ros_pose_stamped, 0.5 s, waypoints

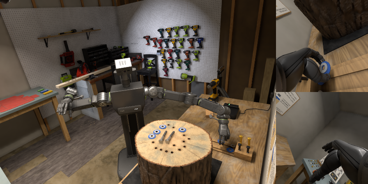R 420 -369 1100, 64 0 -77, 77 0 64, 81, tips 13 -10 103, 18 89 104, 3 90 105, -11 90 102, -24 88 86. L 487 582 776, 0 0 -100, -92 39 0, 37, tips 13 -13 104, 20 -63 105, 5 -62 105, -9 -35 50, -18 -34 45. Base. Camera 1349 65 1566, -92 2 -38, 7 99 -12
right_pose: {position: {x: 0.4200, y: -0.3690, z: 1.0997}, orientation: {x: 0.664, y: 0.665, z: 0.241, w: 0.242}}
right_gripper: {position: 0.0806}
right_thumb: {thumb_x: 0.0126, thumb_y: -0.0104, thumb_z: 0.1033}
right_index: {index_x: 0.0177, index_y: 0.0890, index_z: 0.1043}
right_middle: {middle_x: 0.0033, middle_y: 0.0896, middle_z: 0.1053}
right_ring: {ring_x: -0.0105, ring_y: 0.0899, ring_z: 0.1022}
right_little: {little_x: -0.0237, little_y: 0.0879, little_z: 0.0857}
left_pose: {position: {x: 0.4868, y: 0.5822, z: 0.7763}, orientation: {x: -0.551, y: 0.835, z: 0.001, w: 0.001}}
left_gripper: {position: 0.0370}
left_thumb: {thumb_x: 0.0133, thumb_y: -0.0131, thumb_z: 0.1045}
left_index: {index_x: 0.0201, index_y: -0.0629, index_z: 0.1055}
left_middle: {middle_x: 0.0055, middle_y: -0.0624, middle_z: 0.1053}
left_ring: {ring_x: -0.0086, ring_y: -0.0350, ring_z: 0.0500}
left_little: {little_x: -0.0179, little_y: -0.0343, little_z: 0.0455}
base: {forward: 0.0000, left: 0.0000, turn_left: 0.000}

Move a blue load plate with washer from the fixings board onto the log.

right_pose: {position: {x: 0.4199, y: -0.3698, z: 1.0995}, orientation: {x: 0.664, y: 0.665, z: 0.241, w: 0.241}}
left_pose: {position: {x: 0.5121, y: 0.5313, z: 0.9057}, orientation: {x: -0.548, y: 0.836, z: -0.002, w: 0.000}}
left_gripper: {position: 0.0222}
left_thumb: {thumb_x: 0.0128, thumb_y: -0.0183, thumb_z: 0.1044}
left_index: {index_x: 0.0203, index_y: -0.0607, index_z: 0.1052}
left_middle: {middle_x: 0.0050, middle_y: -0.0602, middle_z: 0.1052}
left_ring: {ring_x: -0.0085, ring_y: -0.0354, ring_z: 0.0491}
left_little: {little_x: -0.0175, little_y: -0.0343, little_z: 0.0454}
